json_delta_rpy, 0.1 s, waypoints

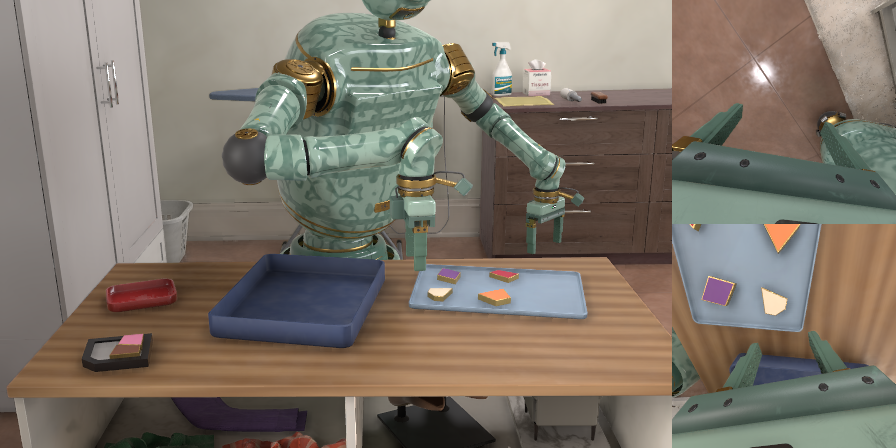R 494 -243 724, 0 0 -100, 81 -59 0, 66. L 286 491 512, 1 0 -100, 0 -100 0, 110. Camera 1398 -1224 1216, -72 63 -30, 67 75 -3

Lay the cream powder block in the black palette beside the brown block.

{"right": {"position": {"x": 8.3, "y": 20.7, "z": -12.4}, "rotation": {"roll": 0.0, "pitch": -0.1, "yaw": -4.6}}, "left": {"position": {"x": -0.1, "y": -0.1, "z": 0.5}, "rotation": {"roll": 0.0, "pitch": 0.4, "yaw": 0.2}}}
